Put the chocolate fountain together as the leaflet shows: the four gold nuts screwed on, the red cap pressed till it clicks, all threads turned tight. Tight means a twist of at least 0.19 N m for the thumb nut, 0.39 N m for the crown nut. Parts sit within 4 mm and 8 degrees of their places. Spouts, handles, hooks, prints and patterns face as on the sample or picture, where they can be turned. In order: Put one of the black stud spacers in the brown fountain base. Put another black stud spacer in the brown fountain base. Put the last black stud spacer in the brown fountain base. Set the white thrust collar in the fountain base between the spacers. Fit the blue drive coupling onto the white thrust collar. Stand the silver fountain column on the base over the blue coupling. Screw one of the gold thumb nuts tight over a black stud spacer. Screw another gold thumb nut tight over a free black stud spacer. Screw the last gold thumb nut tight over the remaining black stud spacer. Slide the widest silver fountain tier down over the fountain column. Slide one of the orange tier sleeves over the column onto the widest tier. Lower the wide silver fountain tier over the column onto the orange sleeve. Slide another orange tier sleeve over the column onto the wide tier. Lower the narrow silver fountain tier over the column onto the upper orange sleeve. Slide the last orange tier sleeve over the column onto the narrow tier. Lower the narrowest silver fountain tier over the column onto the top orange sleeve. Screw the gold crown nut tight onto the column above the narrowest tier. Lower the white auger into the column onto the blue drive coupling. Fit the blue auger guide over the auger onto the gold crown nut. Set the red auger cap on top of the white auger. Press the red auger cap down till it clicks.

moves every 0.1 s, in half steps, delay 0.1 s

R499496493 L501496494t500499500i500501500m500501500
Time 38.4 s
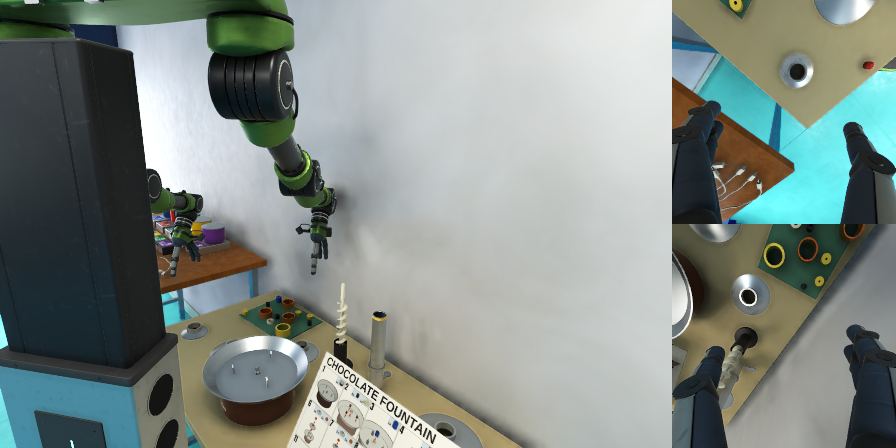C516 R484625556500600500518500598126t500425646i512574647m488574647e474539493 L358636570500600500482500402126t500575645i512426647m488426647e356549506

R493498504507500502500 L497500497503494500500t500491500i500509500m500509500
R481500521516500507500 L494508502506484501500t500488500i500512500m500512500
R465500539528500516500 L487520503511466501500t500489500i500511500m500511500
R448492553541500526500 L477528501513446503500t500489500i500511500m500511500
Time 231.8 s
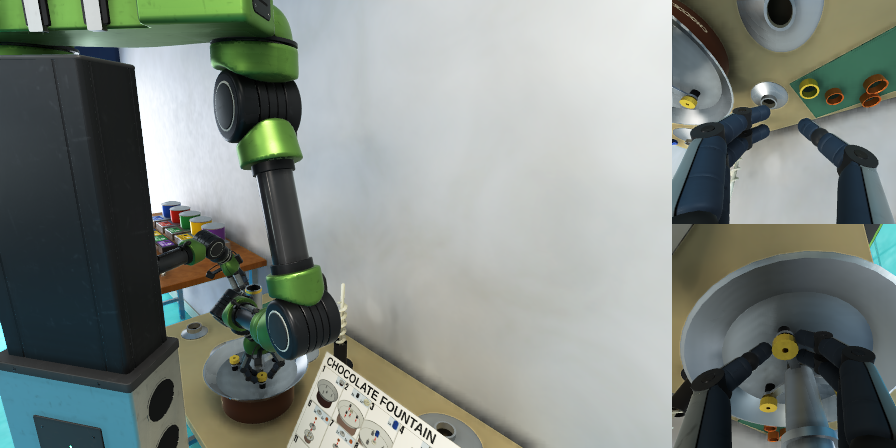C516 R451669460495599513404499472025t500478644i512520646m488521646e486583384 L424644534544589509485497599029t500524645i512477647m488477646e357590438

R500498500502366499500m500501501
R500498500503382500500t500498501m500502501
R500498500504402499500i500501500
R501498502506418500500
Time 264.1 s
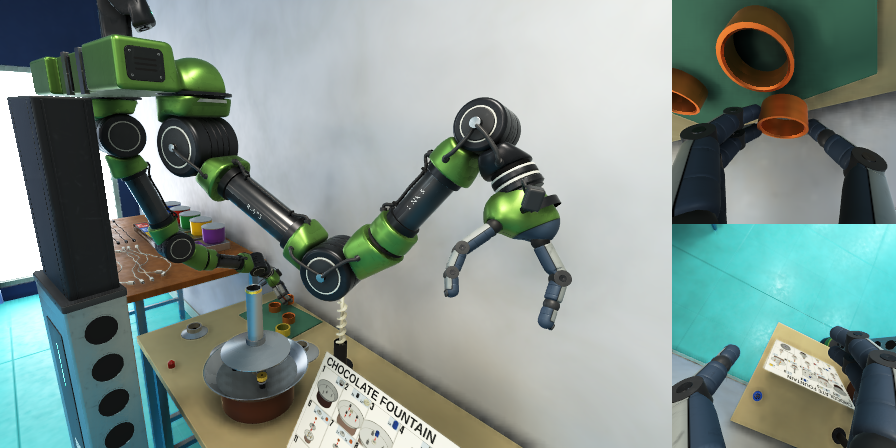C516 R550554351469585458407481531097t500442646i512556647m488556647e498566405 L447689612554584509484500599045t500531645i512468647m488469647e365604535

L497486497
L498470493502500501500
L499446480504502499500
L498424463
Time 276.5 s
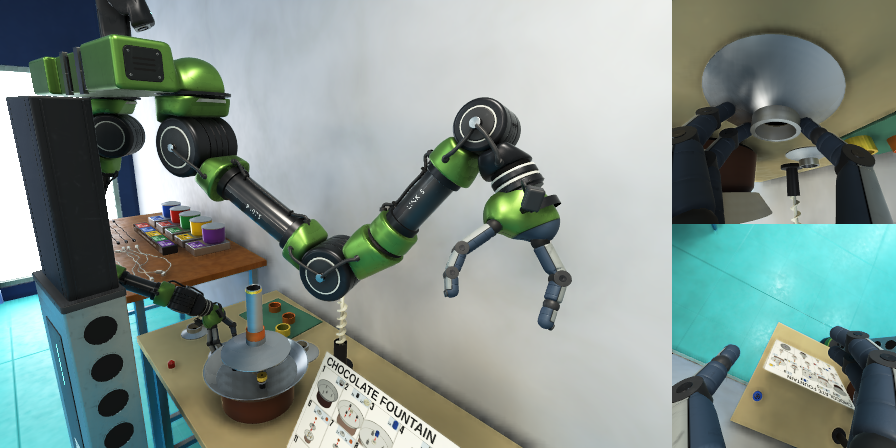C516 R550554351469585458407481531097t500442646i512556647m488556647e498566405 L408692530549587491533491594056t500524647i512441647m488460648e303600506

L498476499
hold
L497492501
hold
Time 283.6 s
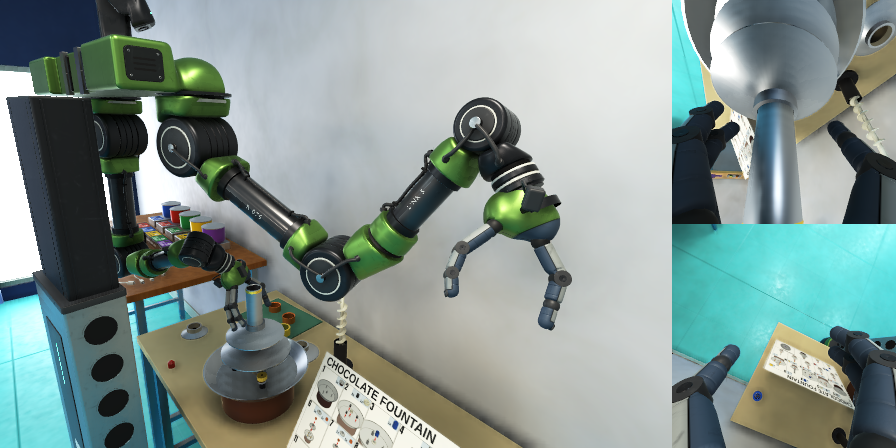C516 R550554351469585458407481531097t500442646i512556647m488556647e498566405 L442632479546587481549493587102t500557645i512431647m488444647e337609516

Li500506500
L496500501t500495500i500503500m500504500
L485502507496502499500t500487500i500509500m500512500
L470504517494504498500i500511500
L454512545488508498500t500489500i500511500m500512500
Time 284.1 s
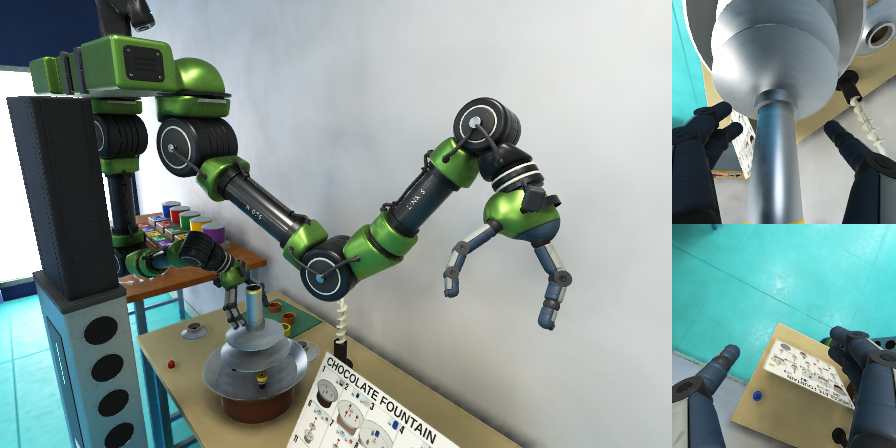C516 R550554350469585458407481531097t500442646i512556647m488556647e498566405 L441632479546587481549494587088t500550645i512439647m488450647e337609517

L444516573484508496500i500511500m500505500
L447524604484504498500i500511500m500504500
L458526623485498499500i500511500
L473528635490492498500t500496500i500501500m500504500
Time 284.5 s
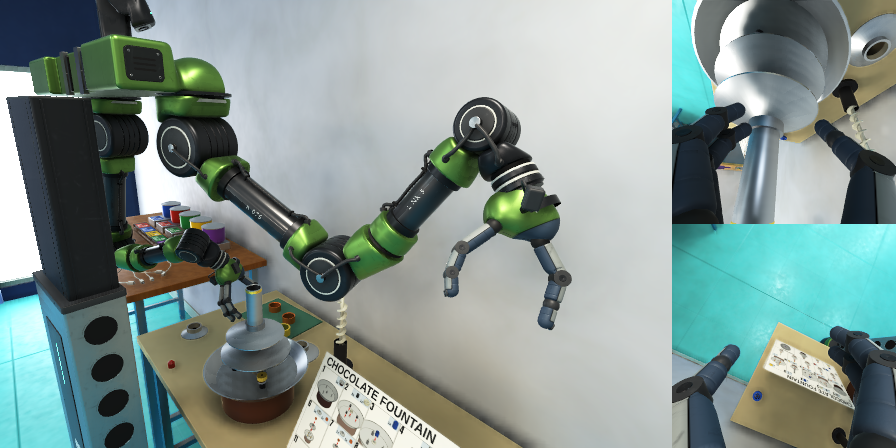C516 R549553351469585458407481531097t500442646i512556647m488556647e498566405 L434635490546585472552500585070t500542645i512453647m488458647e323607522

L484530639494488500500t500489499i500503500m500509499
L491534643497486501500t500499500i500501500m500501500
L496538647499484502500t500503500i500504500m500498500
L497542654504482501500
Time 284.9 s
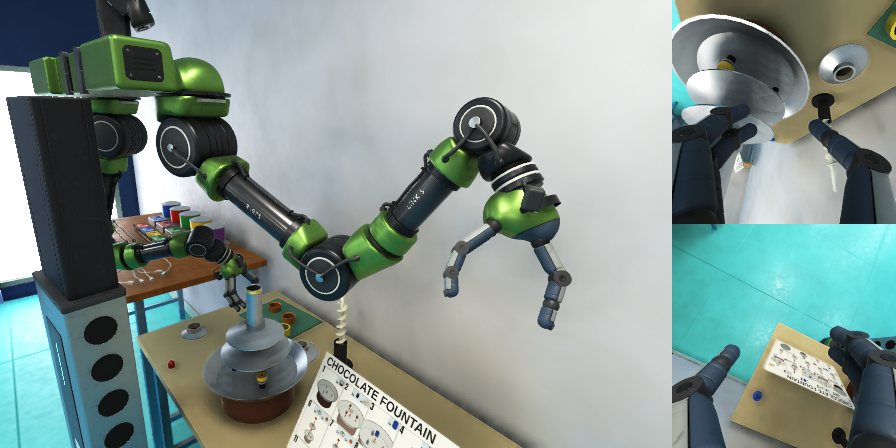C516 R549554351469585458407481531097t500442646i512556647m488556647e498566405 L432639509547584471548504588059t500536645i512456647m488463646e312604514

L500548659506482502500
L501550662508482503500
L502554665507482505500
L504554665507482505500
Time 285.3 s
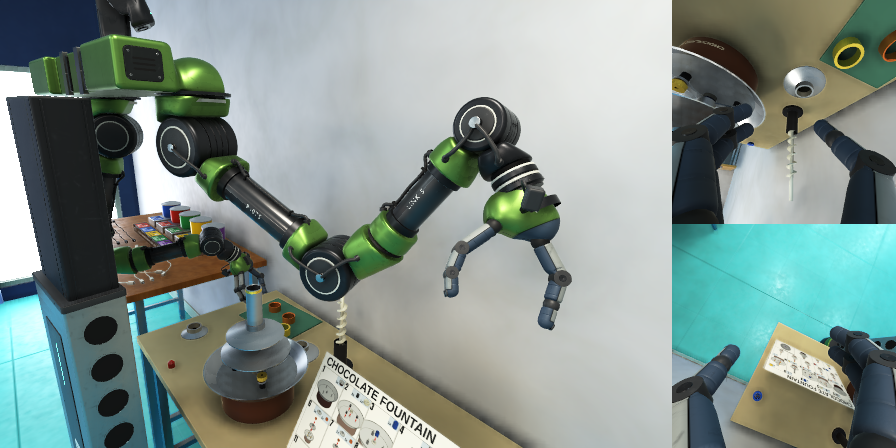C516 R549554351469585458407481531097t500442646i512556647m488556647e498566405 L432647536548585477539503592065t500542645i512458647m488459647e316605504

L504554665507482505500
L504556665507484505500
L503556663507484505500
L501560662505484504500
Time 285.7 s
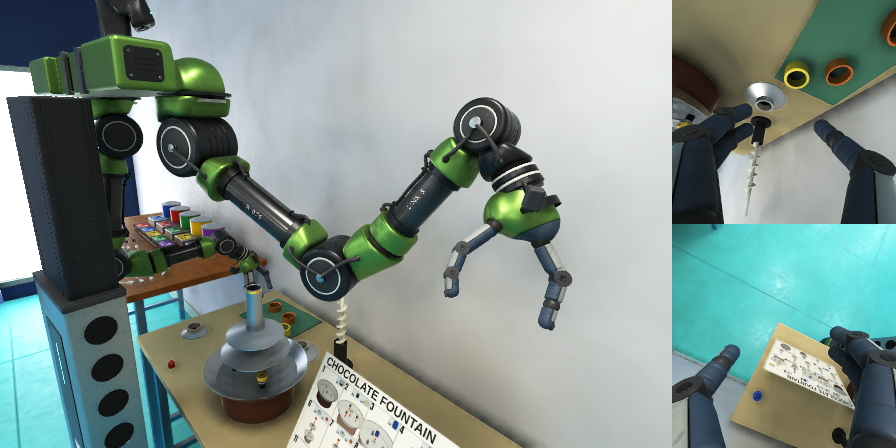C516 R550554351469585458407481531097t500442646i512556647m488556647e498566405 L433656562548586483531501595065t500542645i512458647m488459647e329608503

L502562660505486504500
L500568658505486504500
L501574651503488503500
L499582632503488503500
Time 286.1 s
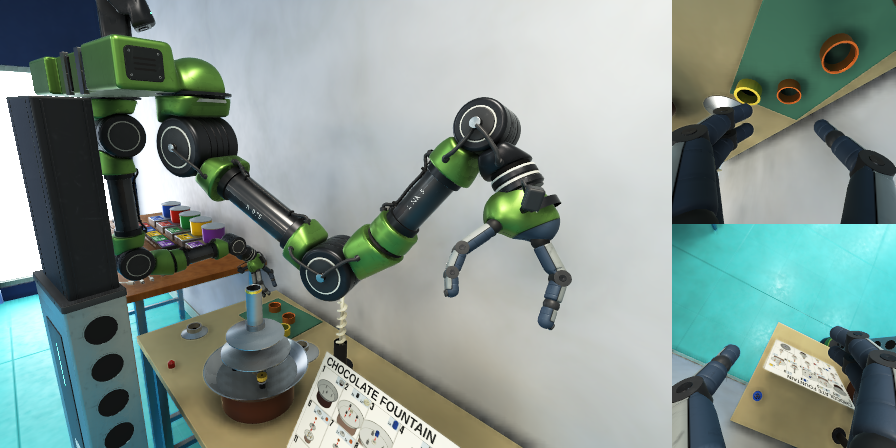C516 R550554351469585458407481531097t500442646i512556647m488556647e498566405 L434666586547587489524500597065t500542645i512458647m488459647e343609512

L499588608501490503500
L499582572
L498568540501496503500
L498544516
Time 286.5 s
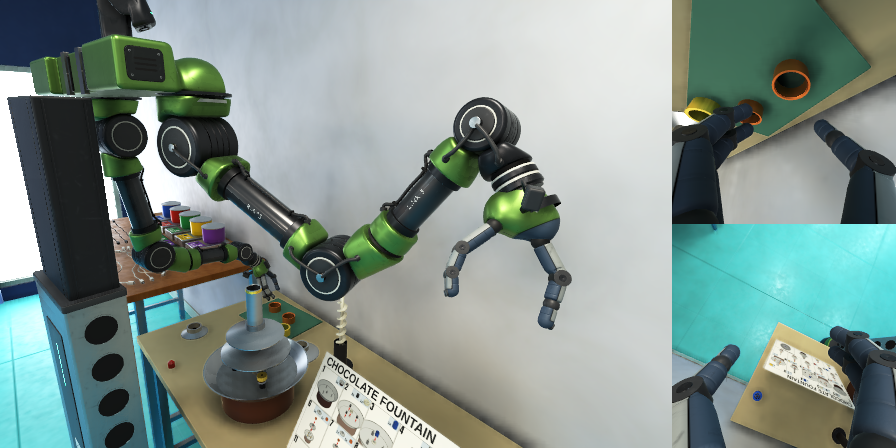C516 R550554351469585458407481531097t500442646i512556647m488556647e498566405 L434679603547588491519500598065t500542645i512458647m488459647e352608524

L496522505
hold
hold
hold
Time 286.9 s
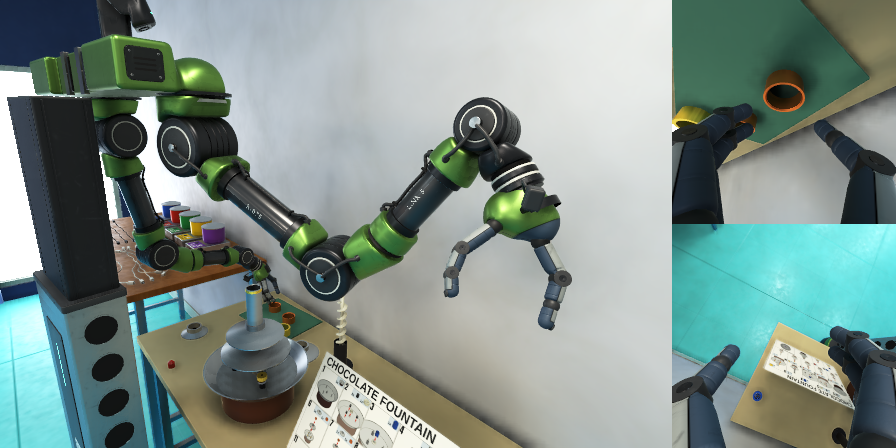C516 R550554350469585458407481531097t500442646i512556647m488556647e498566405 L434683604546588492519500598065t500542645i512458647m488459647e354608527

L498512499t500496500i500504500m500504500
L498526499t500497500i500502500m500502500
L499544497t500492499i500505499m500506499
L498554499t500499500i500501500m500501500
L498550499t500494499i500506499m500505499
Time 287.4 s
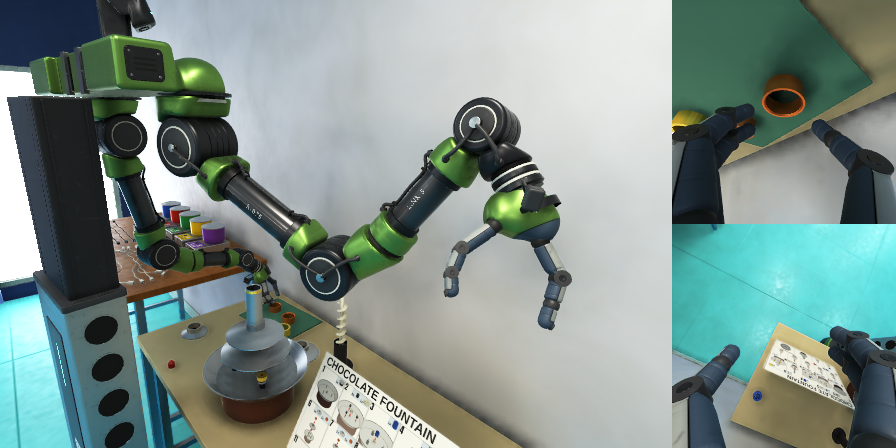C516 R550554351469585458407481531097t500442646i512556647m488556647e498566405 L434686604546588492519500598061t500539645i512461647m488461647e355607528

L497542501t500502500i500501500m500500501
hold
L496514499t500503501
Lm500499500
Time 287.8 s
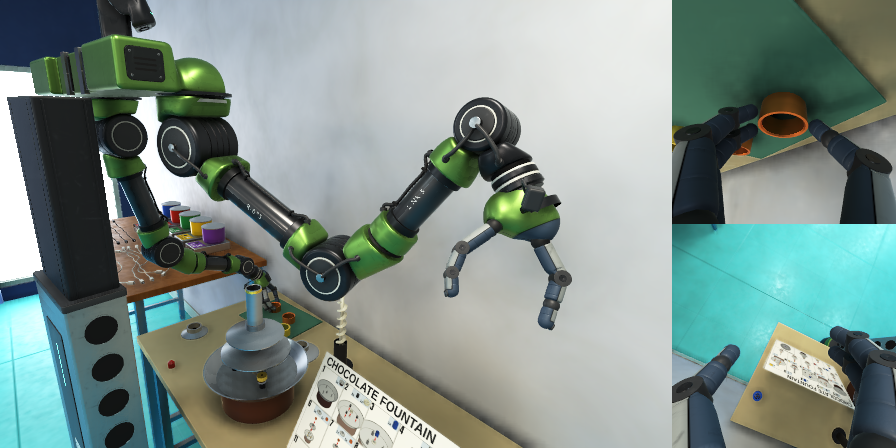C516 R550554351469585458407481531097t500442646i512556647m488556647e498566405 L434694604546588492519500598055t500536645i512464646m488464647e357607530

L498500499
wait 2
Lt500495500i500505500m500505500
L497502501
Lt500495500m500505500
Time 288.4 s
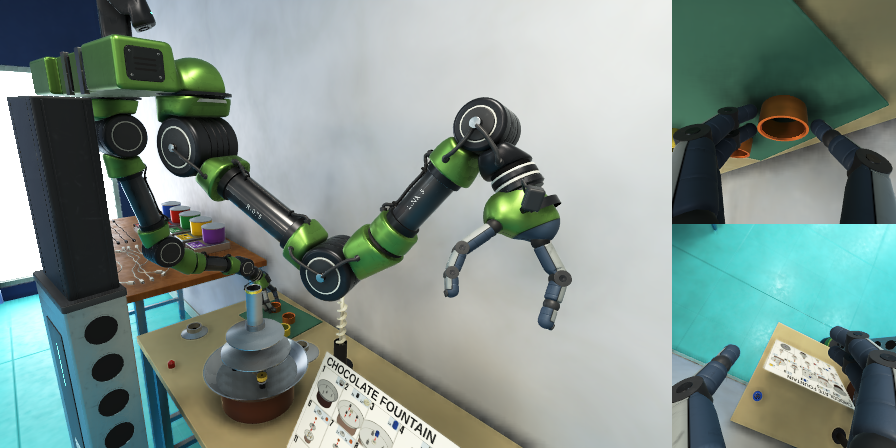C516 R550554351469585458407481531097t500442646i512556647m488556647e498566405 L434695604546588492519500598056t500537646i512464646m488463647e357606531

Lt500495500i500505500m500505500
Lt500495500i500500501m500505500
L498498499t500499500i500501500m500501500
L498490499t500495499i500504499m500504499
L498480499t500490497i500509498m500508498
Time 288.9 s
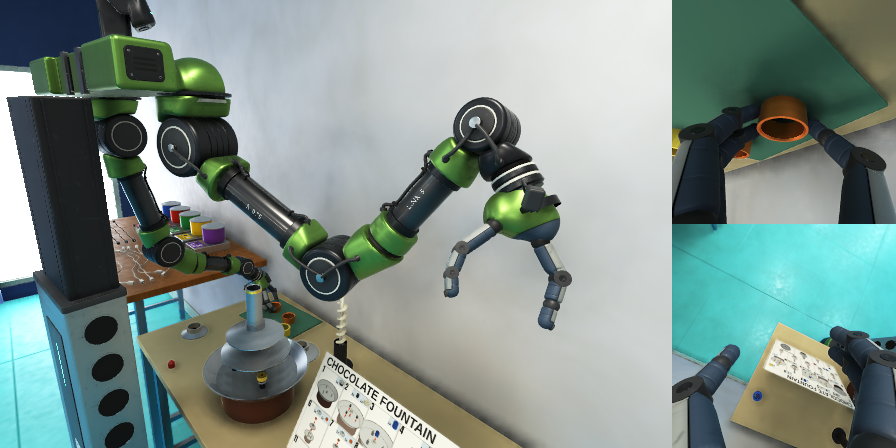C516 R550554351469585458407481531097t500442646i512556647m488556647e498566405 L434695604546588492519500598048t500533646i512467647m488468647e358606531

L498470499t500486496i500511498m500511497
L498466499
L496474499t500487497i500511498m500511498
hold
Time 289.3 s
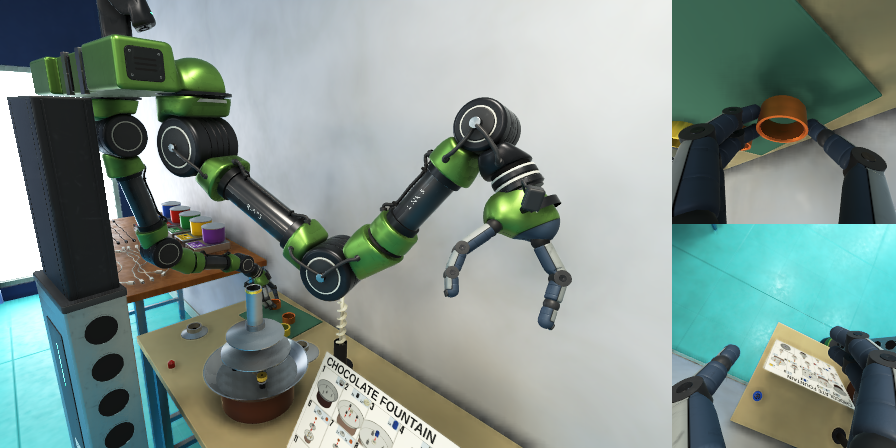C516 R550554351469585458407481531097t500442646i512556647m488556647e498566405 L434691604546588492519500598045t500531645i512468646m488469646e356607529

hold
hold
hold
L499482497
L499464491500502500500
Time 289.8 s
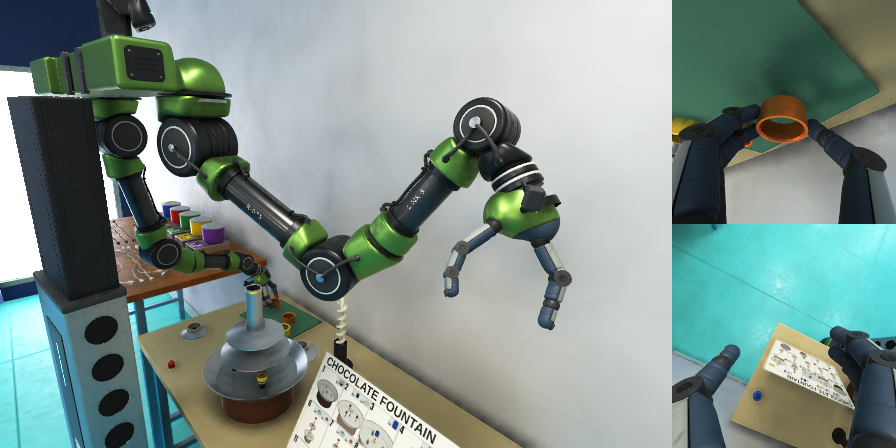C516 R550554351469585458407481531097t500442646i512556647m488556647e498566405 L434690604546588492519500598045t500531645i512468646m488469647e356607529

L501434475499504502500
L502410454501508503500
L506392424501510504500
L509382399501514504500
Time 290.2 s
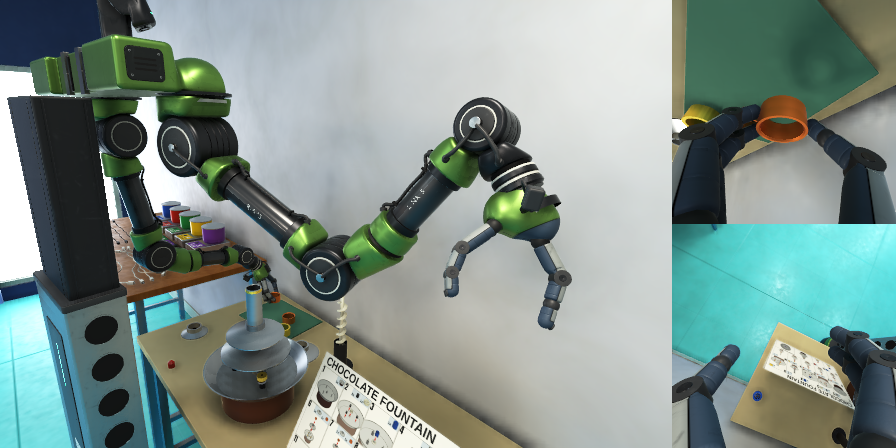C516 R550554351469585458407481531097t500442646i512556647m488556647e498566405 L435680600545589491521499598045t500531645i512468646m488469647e353608525

L509380380499514504500
L508382371499516502500
L508386365497516501500
L510390361497516501500
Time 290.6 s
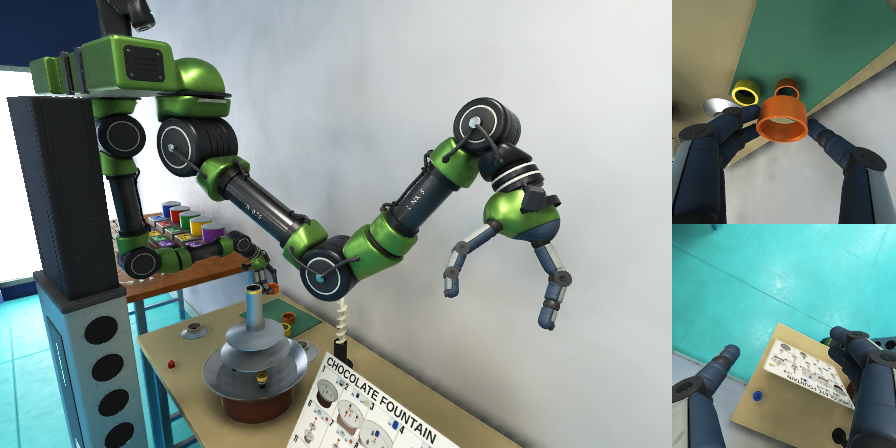C516 R550554350469585458407481531097t500442646i512556647m488556647e498566405 L436661582542590488528499596045t500531645i512468646m488469647e345609514

L509392359497516503500
L509394357497516501500
L509396357497518501500
L510396355497518501500
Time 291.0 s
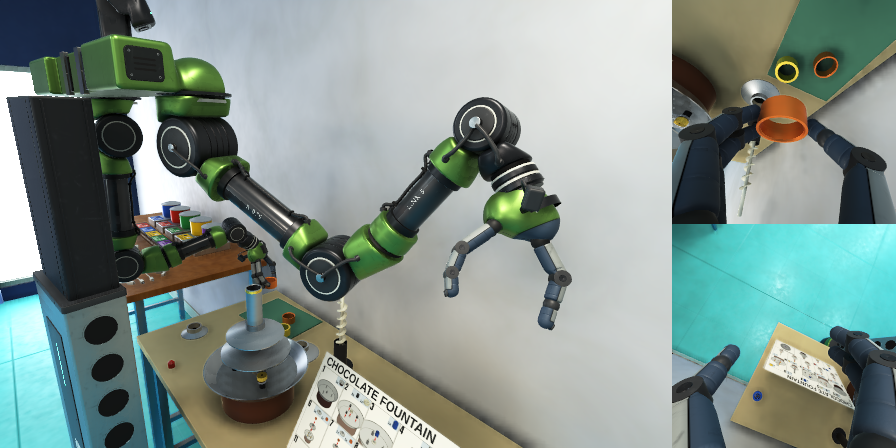C516 R550554351469585458407481531097t500442646i512556647m488556647e498566405 L438645560540590485536500593045t500531645i512468646m488469647e337609509

L508398354497518501500
L508398354496518501500
L508398354496516499500
L508398354496516499500
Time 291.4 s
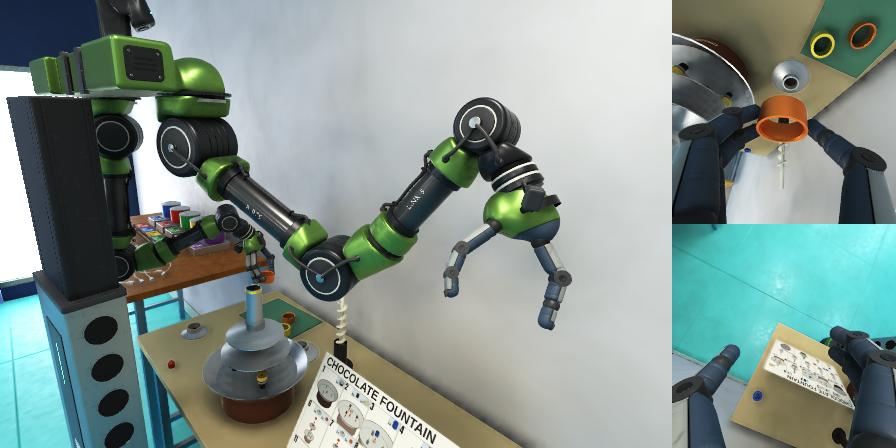C516 R550554351469585458407481531097t500442646i512556647m488556647e498566405 L440629537537591480544501590045t500531645i512468646m488469647e333609509

L509398352496518499500
L507400351496518499500
L507402351496518499500
L506404349497518497500
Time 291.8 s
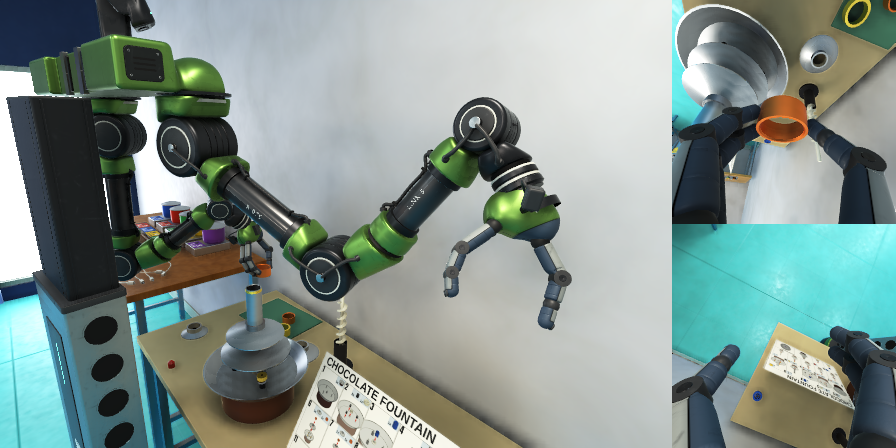C516 R550554351469585458407481531097t500442646i512556647m488556647e498566405 L441613515536590476552502586045t500531645i512468646m488469647e338609512

L507408345497518497500
L505416344499518497500
L505446351500518500500
L504478365500518500500
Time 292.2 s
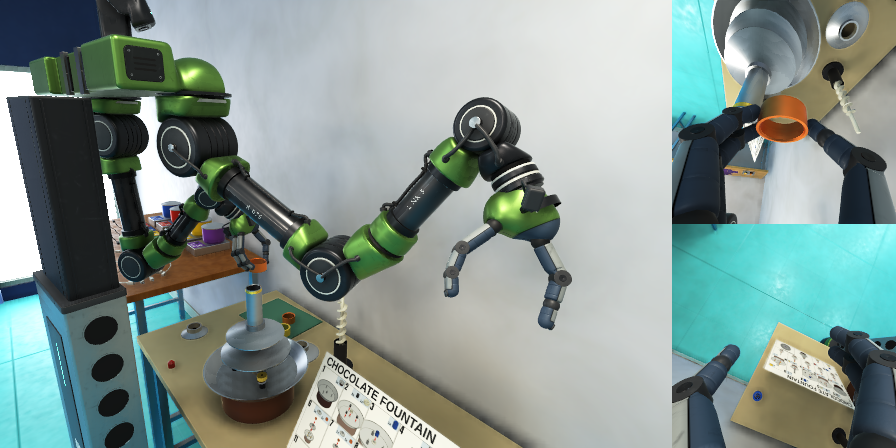C516 R550554351469585458407481531097t500442646i512556647m488556647e498566405 L442601494536589473558501581045t500531645i512468646m488469647e350609511

L501514403499514502500
L499534444
L496532477
L496520492500502500500
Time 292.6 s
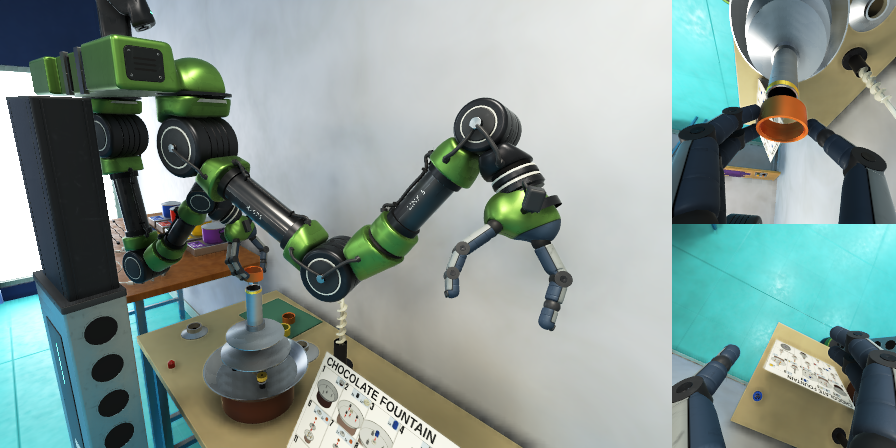C516 R550554350469585458407481531097t500442646i512556647m488556647e498566405 L443600477533590471564501577045t500531645i512468646m488469647e356608507

L496508499
hold
hold
hold
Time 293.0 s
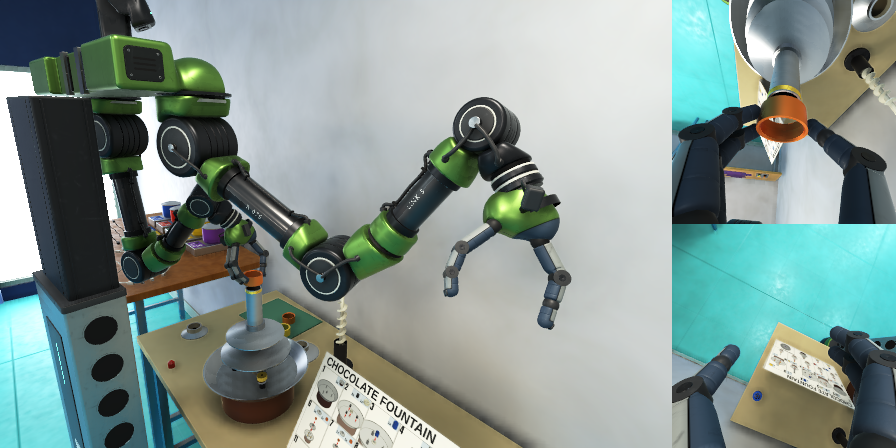C516 R550554351469585458407481531097t500442646i512556647m488556647e498566405 L443603476533590471565501576045t500531645i512468646m488469647e354608507

L498508499
L498516499
L498526499
L496532499
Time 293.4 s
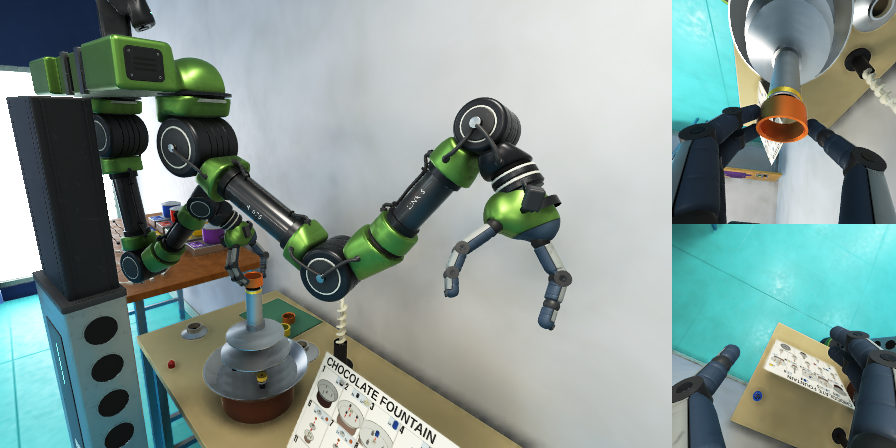C516 R550554351469585458407481531097t500442646i512556647m488556647e498566405 L443604476533590471565501576045t500531645i512468646m488469647e354609508

L496544499
L496560501
L497580501
L497596501
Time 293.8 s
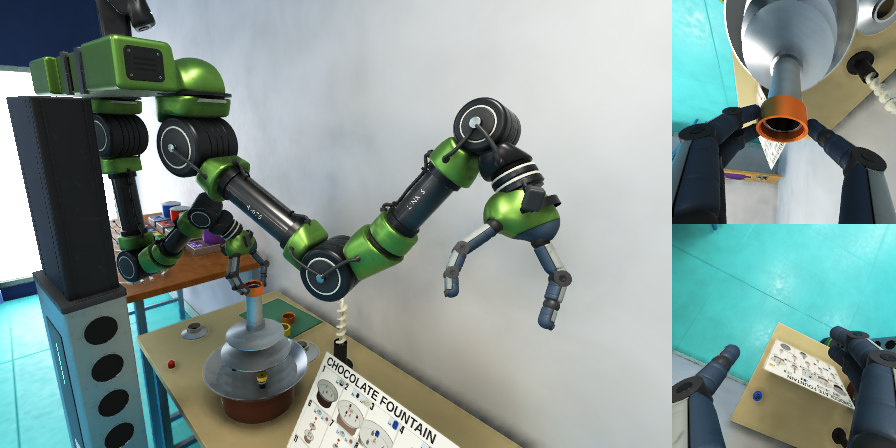C516 R550554351469585458407481531097t500442646i512556647m488556647e498566405 L443611476532590471565501576045t500531645i512468646m488469647e350609510

L497602501
L496596501
L496578501
L496554501
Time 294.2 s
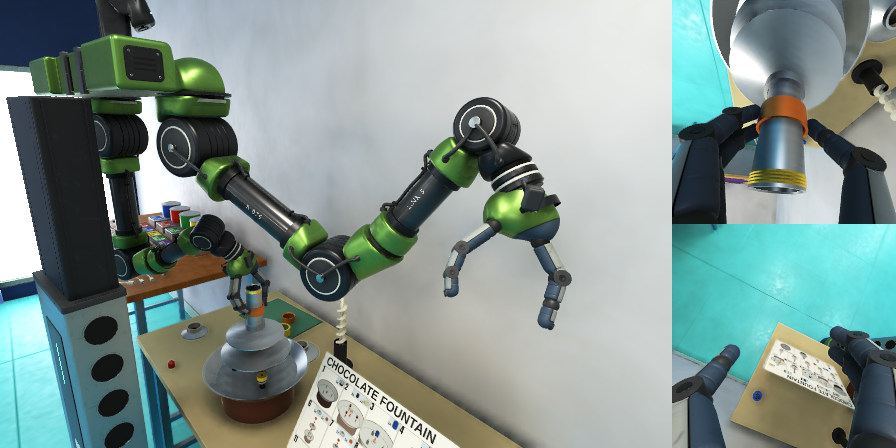C516 R550554351469585458407481531097t500442646i512556647m488556647e498566405 L443625476532590471565501576045t500531645i512468646m488469647e342609513

L496532501
hold
hold
hold
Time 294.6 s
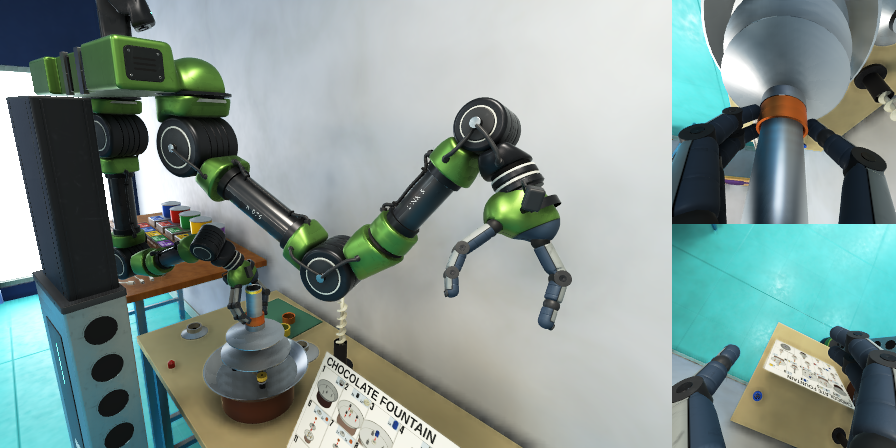C516 R550554351469585458407481531097t500442646i512556647m488556647e498566405 L443632476533590471565501576045t500531645i512468646m488469647e339609514

hold
L498500499t500494499i500506499m500506499
L498502499t500499500i500501500m500501500
Lt500502500i500498500m500498500
L498500499t500503500i500497500m500497500
Lt500504500i500496500m500496500
L498494499t500508500i500492500m500492500
L496478499t500509500m500492500
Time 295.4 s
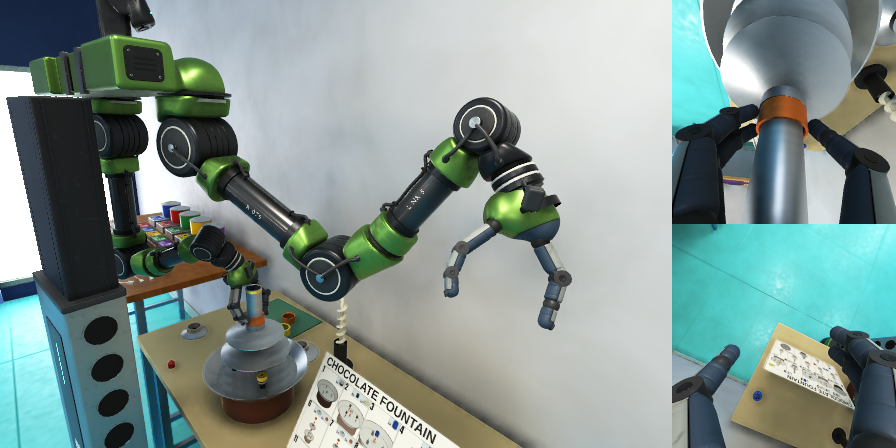C516 R550554351469585458407481531097t500442646i512556647m488556647e498566405 L443633476532590471565501576052t500535645i512465646m488465647e340609514

L495464502498502499500
L483458511489510502500
L472466524478520507500
L458490545470528506500
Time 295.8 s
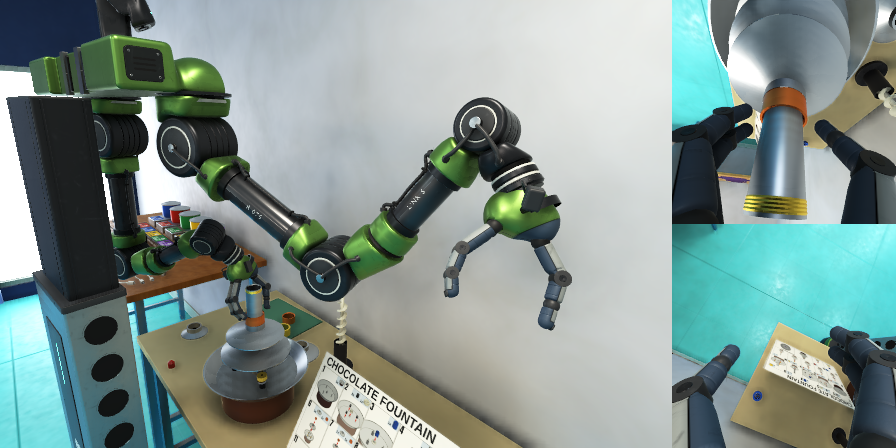C516 R550554350469585458407481531097t500442646i512556647m488556647e498566405 L442628477531589468567504574066t500542645i512459646m488459647e340609514

L451518565465530502500
L454540586467524497500
L462554599471516492500
L478564613482510491500
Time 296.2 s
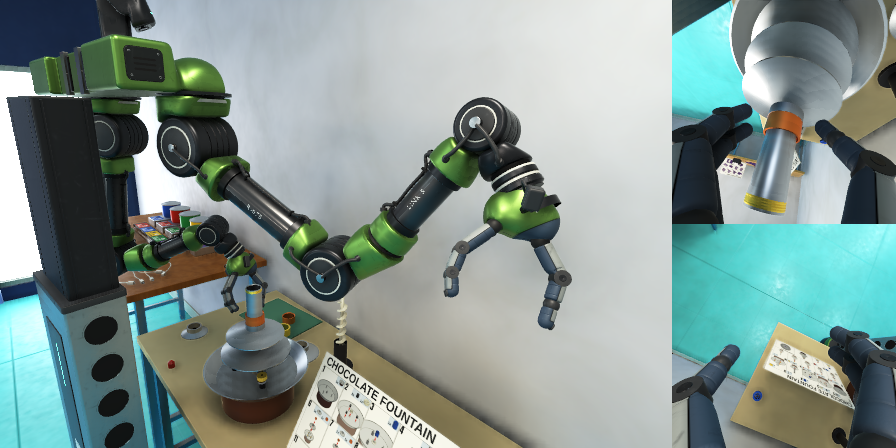C516 R550554351469585458407481531097t500442646i512556647m488556647e498566405 L437630485523584450576516563067t500543645i512458646m488458647e329608515

L496572624491506495500
L522574627504508508500
L545576623513512522500
L569574608529514538500
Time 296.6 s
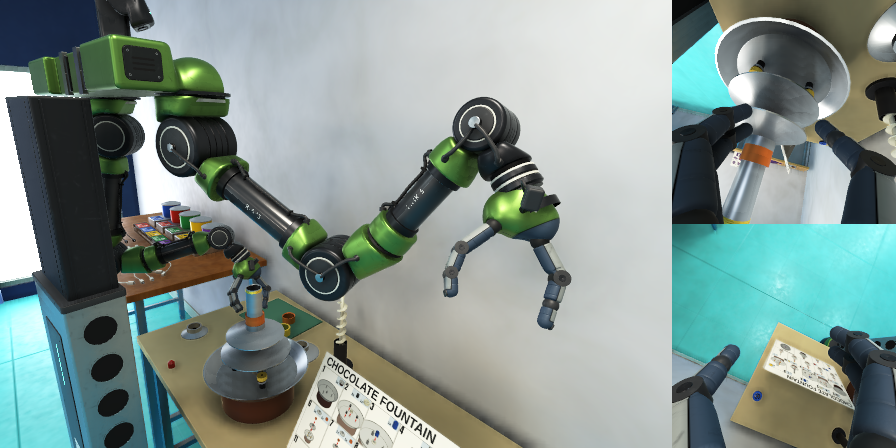C516 R549554350469585458407481531097t500442646i512556647m488556647e498566405 L436642505521580443580520557067t500543645i512458646m488458647e325607509

L586574593540510548500
L601578575557502548500
L609582563570498542500
L609590558571504521500
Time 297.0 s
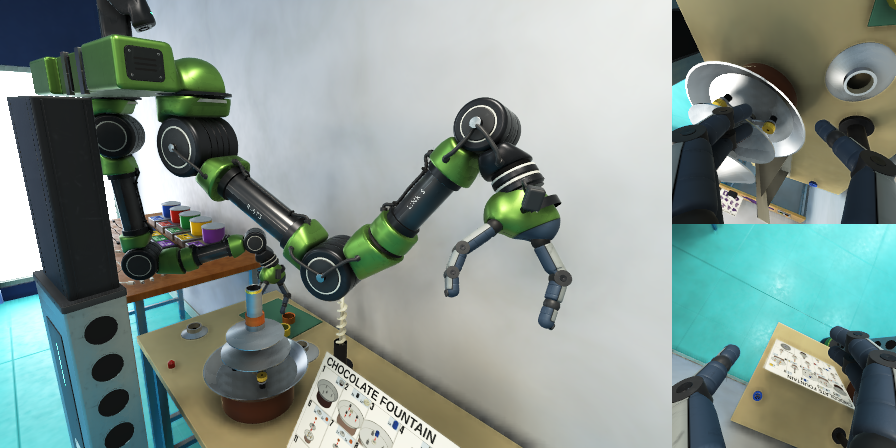C516 R550554351469585458407481531097t500442646i512556647m488556647e498566405 L449655520497592461577527558067t500543645i512458646m488458647e349609514

L600598558564514504500
L584602556549526488500
L564602547535532479500
L540590531520528480500
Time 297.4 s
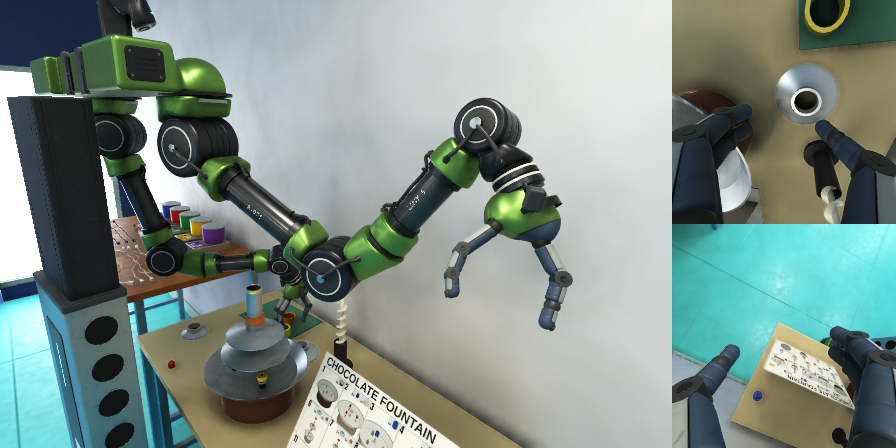C516 R550554350469585458407481531097t500442646i512556647m488556647e498566405 L465670530492599493580511559067t500543645i512458646m488458647e368606515

L521572518511520483500
L508546507
hold
hold
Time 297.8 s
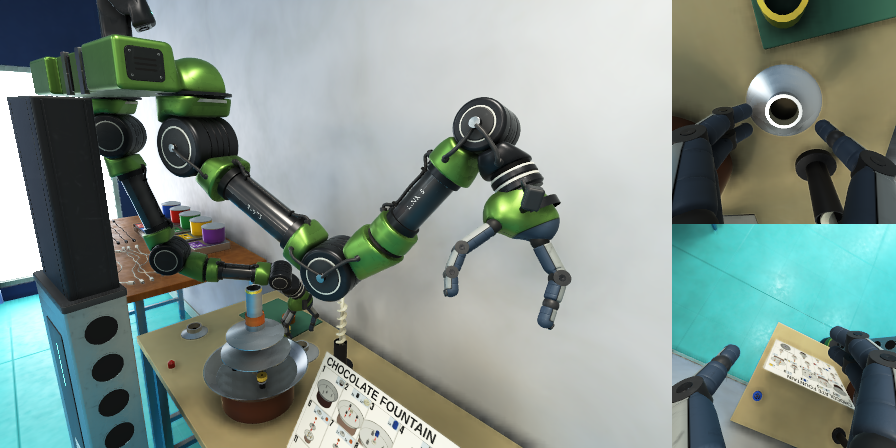C516 R550554351469585458407481531097t500442646i512556647m488556647e498566405 L469681533499600500587501550067t500543645i512458646m488458647e370605515

hold
hold
hold
L496512501
L496526499
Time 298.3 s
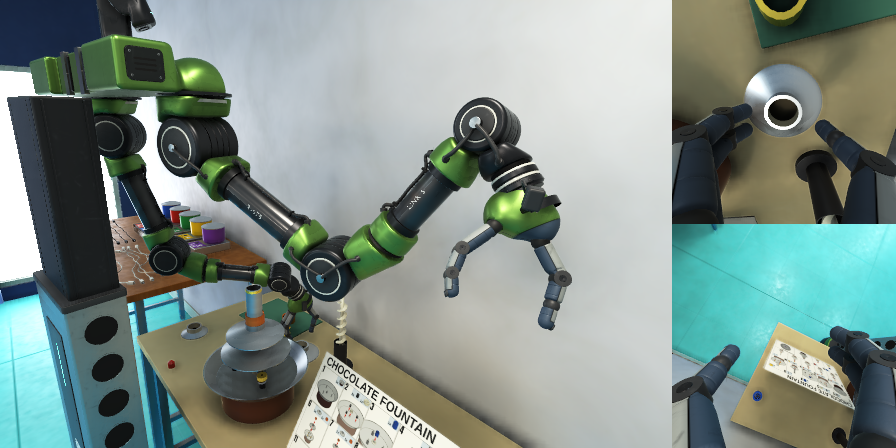C516 R550554351469585458407481531097t500442646i512556647m488556647e498566405 L469682533500600500587500550067t500543645i512458646m488458647e370605515

L496544499
L496552499
L496550499
L498542499
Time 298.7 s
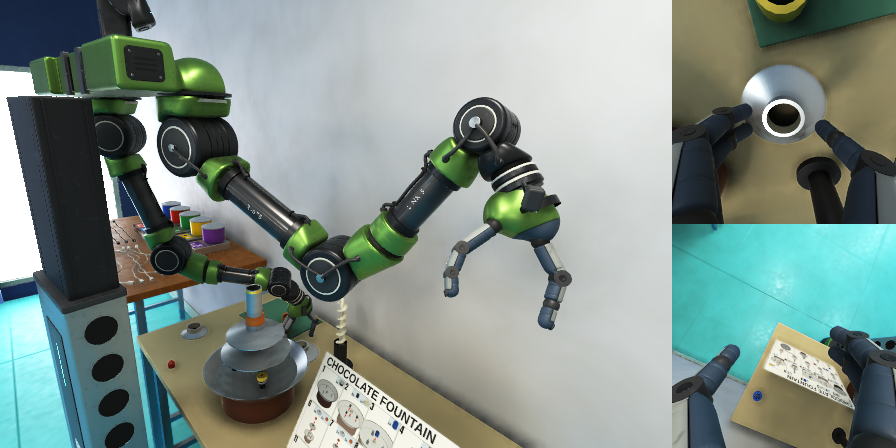C516 R550554351469585458407481531097t500442646i512556647m488556647e498566405 L469686533500600500587500550067t500543645i512458646m488458647e371605516

L498526499
hold
hold
hold
